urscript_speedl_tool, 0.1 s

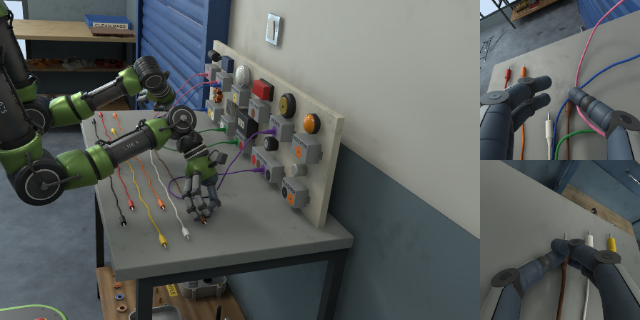R -29 557 971, 15 55 -82, -70 -52 -48, 0, tips 0 -2 140, 12 -1 142, -12 14 147. L -251 504 1568, -37 57 73, 91 40 15, 20, tips 0 19 145, 12 -18 147, -12 -18 147. Base. Camera 580, 4 39 92, 100 -9 0

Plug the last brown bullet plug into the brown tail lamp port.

speedl(in_tool([0.106, 0.046, 0.123, 0.00, 0.00, 0.00]), a=5) # right
rq_move(255) # right
set_thumb([0.000, -0.050, 0.040]) # right
set_index([0.000, 0.041, 0.030]) # right
set_middle([0.000, 0.045, 0.030]) # right
speedl(in_tool([-0.041, 0.003, -0.215, -0.01, 0.05, 0.03]), a=5) # left
rq_move(215) # left
set_thumb([0.000, 0.000, 0.000]) # left
set_index([0.000, 0.000, 0.000]) # left
set_middle([0.000, 0.000, 0.000]) # left
set_base([0.000, 0.000, 0.00])
